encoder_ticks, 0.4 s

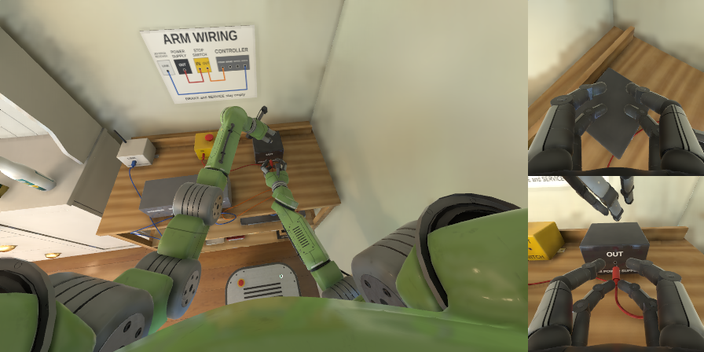R joints -19 -38 46 84 -31 -32 141, 565 -114 78, 94 0 -33, 0 -100 0, 28, tips 18 -22 146, 18 22 147, -18 9 147, -18 -9 147. L joints -19 20 57 22 46 -75 70, 693 -114 148, 41 -55 -73, -82 -58 -3, 27, tips 18 22 147, 18 -21 146, -18 -21 146, -18 21 147. Torso joints 697. Base. Camera 102 -11 729, 53 -7 -85, -14 -99 0
1837,1615,2566,3009,1692,1680,3648,28,18,-22,146,18,22,147,-18,9,147,-18,-9,147,1833,2275,2695,2297,2574,1200,2847,27,18,22,147,18,-21,146,-18,-21,146,-18,21,147,697,0,0,2048

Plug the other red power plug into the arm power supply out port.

1837,1615,2566,3008,1693,1681,3647,28,18,-22,146,18,22,147,-18,0,143,-18,1,143,1826,2287,2655,2285,2546,1248,2862,27,18,22,147,18,-21,146,-18,-21,146,-18,21,147,697,0,0,2048
